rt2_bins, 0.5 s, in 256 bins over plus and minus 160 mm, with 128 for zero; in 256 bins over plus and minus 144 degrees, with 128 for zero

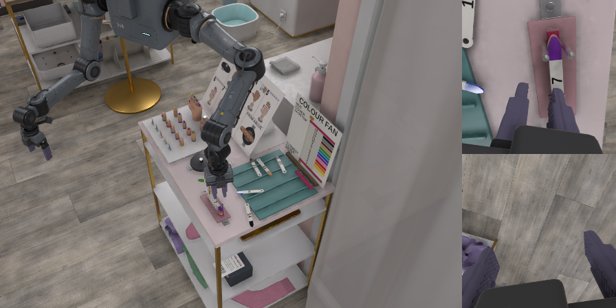R 526 -260 697, 0 0 -100, 0 -100 0, 94. L 427 602 842, 1 2 -100, 68 -73 -1, 24. Base. Camera 1297 1163 2097, -60 -36 -71, -51 86 0

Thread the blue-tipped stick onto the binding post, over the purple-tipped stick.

0 128 128 128 128 128 128 0 90 156 126 131 130 89 189 128 128 128
